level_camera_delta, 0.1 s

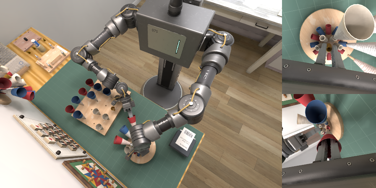R -111 812 182, 26 53 -81, -10 85 52, 10. L -64 843 26, -9 99 -6, -53 0 85, 15. Base. Camera 925, -6 91 40, 100 7 0

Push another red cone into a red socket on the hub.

R504505496500500500502 L499502501500500500495 B500500500
